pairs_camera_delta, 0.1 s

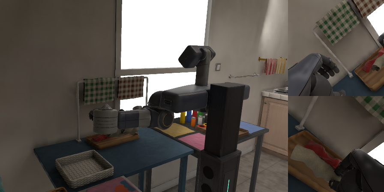R -163 245 1638, -20 90 39, -65 -42 64, 0, tips 15 33 124, 19 49 125, 4 47 124, -13 47 122, -28 49 109. L -271 158 1377, -26 74 63, 37 67 -64, 42, tips 15 -18 124, 21 -75 125, 4 -76 125, -13 -76 121, -28 -77 110. Base. Camera 706, 4 -98 -22

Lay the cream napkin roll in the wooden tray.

R: position x=-22 y=+11 z=+8 rotation rx=+0.7 ry=-0.5 rz=+1.2 thumb thumb_x=+2 thumb_y=+22 thumb_z=-8 index index_x=+0 index_y=-13 index_z=-6 middle middle_x=+1 middle_y=-4 middle_z=-2 ring ring_x=+1 ring_y=-3 ring_z=-1 little little_x=+0 little_y=+0 little_z=+0 | L: position x=+0 y=+0 z=+0 thumb thumb_x=+0 thumb_y=+0 thumb_z=+0 index index_x=+0 index_y=+0 index_z=+0 middle middle_x=+0 middle_y=+0 middle_z=+0 ring ring_x=+0 ring_y=+0 ring_z=+0 little little_x=+0 little_y=+0 little_z=+0
